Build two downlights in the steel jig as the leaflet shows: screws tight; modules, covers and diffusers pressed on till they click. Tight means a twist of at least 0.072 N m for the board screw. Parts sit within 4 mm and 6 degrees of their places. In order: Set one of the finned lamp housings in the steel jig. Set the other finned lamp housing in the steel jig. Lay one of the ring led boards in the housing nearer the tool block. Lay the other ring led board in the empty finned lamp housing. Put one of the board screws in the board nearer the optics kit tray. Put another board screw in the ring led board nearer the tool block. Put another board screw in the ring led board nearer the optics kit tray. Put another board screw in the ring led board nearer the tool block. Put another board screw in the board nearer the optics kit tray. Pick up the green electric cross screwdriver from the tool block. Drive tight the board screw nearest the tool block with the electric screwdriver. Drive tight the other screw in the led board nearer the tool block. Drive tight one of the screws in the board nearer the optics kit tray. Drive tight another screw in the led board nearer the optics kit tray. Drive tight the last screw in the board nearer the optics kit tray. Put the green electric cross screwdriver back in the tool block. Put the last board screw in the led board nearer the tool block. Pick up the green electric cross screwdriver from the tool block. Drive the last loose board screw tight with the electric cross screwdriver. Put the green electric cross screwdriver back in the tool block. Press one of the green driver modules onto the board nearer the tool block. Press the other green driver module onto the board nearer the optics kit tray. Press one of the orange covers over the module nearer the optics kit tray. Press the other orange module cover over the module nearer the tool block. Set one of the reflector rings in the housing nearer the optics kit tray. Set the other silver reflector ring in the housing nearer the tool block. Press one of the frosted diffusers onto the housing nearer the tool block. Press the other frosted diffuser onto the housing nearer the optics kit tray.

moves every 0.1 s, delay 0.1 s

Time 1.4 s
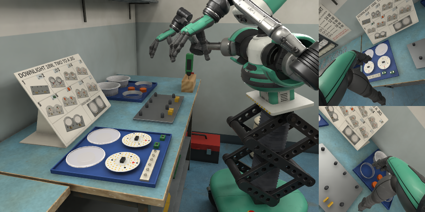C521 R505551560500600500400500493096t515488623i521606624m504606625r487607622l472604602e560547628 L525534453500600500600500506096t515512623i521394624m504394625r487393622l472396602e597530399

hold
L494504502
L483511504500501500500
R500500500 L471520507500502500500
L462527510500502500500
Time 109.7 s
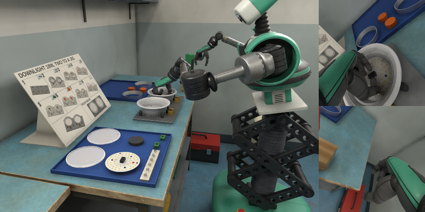C521 R572583668500600501408500540035t515513625i515581625m506543574r490540566l478539559e670563634 L502606555496600502596504473010t518471606i518435608m506457574r490459564l478460558e532560461

Lr500501501
Ll500501501
Lr500501501
hold
L501493499i500499500
L500481499
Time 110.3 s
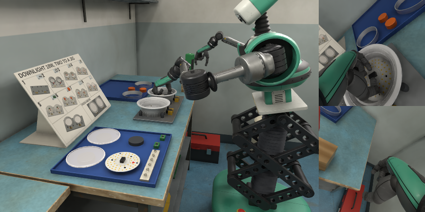C521 R572583668500600501408500540035t515513625i515581625m506543574r490540566l478539559e670563634 L502605555496600502596504473010t518471606i518435608m506457574r490460566l478461560e532560461

L498473491
L496472477
L493478462500499500500
L491487453
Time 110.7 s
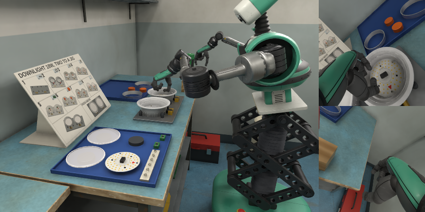C521 R572583668500600500408500540035t515513625i515581625m506543574r490540566l478539559e670563634 L501595548496600502596505473011t518471606i518434608m506457574r490460566l478461560e532557457

L490496448499499499500
L490499446499499499500
L490500446500499499500e523491454
L491500446500499499500e526489456
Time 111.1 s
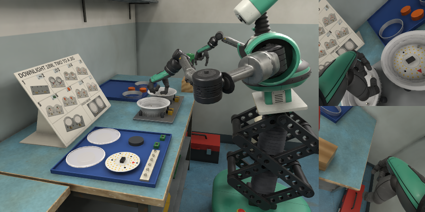C521 R572583668500600501408500540035t515513625i515581625m506543574r490540566l478539559e670564634 L497592530496600502597504475011t518471606i518434608m506457574r490460566l478461560e538555438

L490499446499499499500e529489459
L490500447499499499500
L490500447
L491501446500499499500
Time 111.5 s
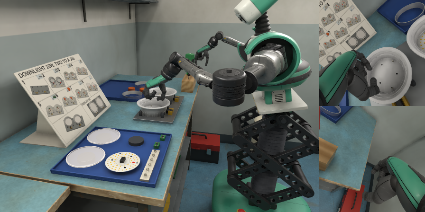C521 R572582668500600501408500540035t515513625i515581625m506543574r490540566l478539559e670563634 L493592507497600501597503476011t518471606i518434608m506457574r490460566l478461560e550550420

L490499446500498499500
L490499446
L490499447
L491500447499499500500
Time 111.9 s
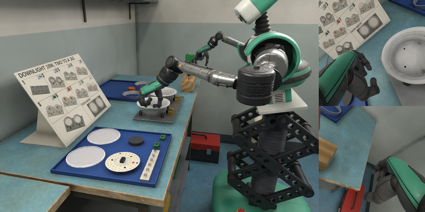C521 R572583668500600501408500540035t515513625i515581625m506543574r490540566l478539559e670563634 L489593484498600501597502478011t518471606i518434608m506457574r490460566l478461560e564546408

L490500446
L490499446500499499500
L490500446500498499500
L490500447
